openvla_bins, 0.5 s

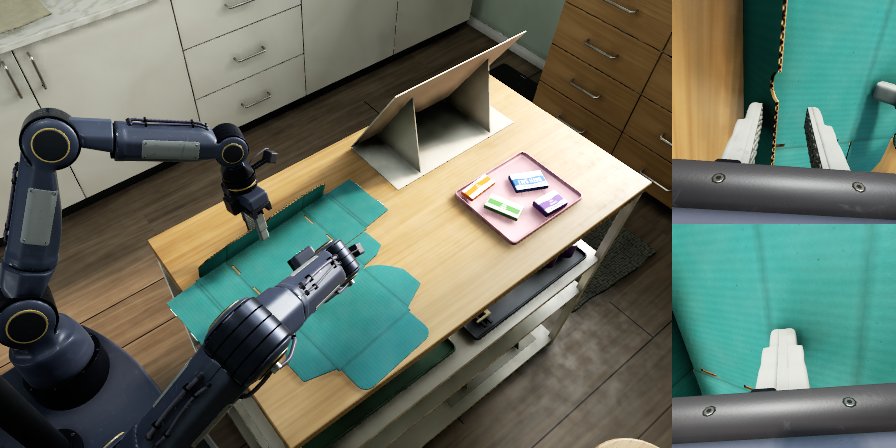R -75 129 1255, -33 26 91, 59 81 -1, 0. L -173 13 1278, 17 75 63, 65 40 -64, 35. Base. Camera 1928, 0 -63 -77

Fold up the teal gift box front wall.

128 128 128 128 128 128 0 115 140 164 161 105 147 61 128 128 128
